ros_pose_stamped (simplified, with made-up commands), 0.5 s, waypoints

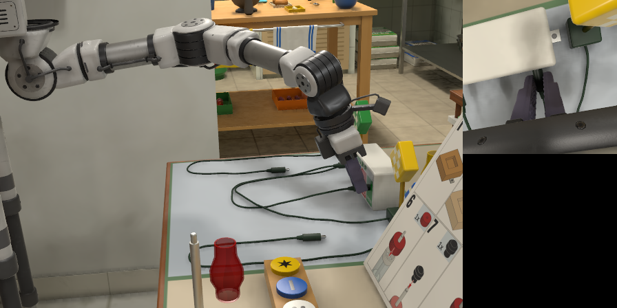R 785 -458 49, 33 -8 -94, -23 -97 1, 11. Camera 282 -1351 496, 26 90 -35, 95 -30 -5
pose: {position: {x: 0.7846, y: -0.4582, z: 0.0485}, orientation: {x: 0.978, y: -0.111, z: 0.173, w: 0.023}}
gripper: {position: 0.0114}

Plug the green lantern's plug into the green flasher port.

pose: {position: {x: 0.7843, y: -0.4582, z: 0.0484}, orientation: {x: 0.978, y: -0.112, z: 0.174, w: 0.024}}
gripper: {position: 0.0265}
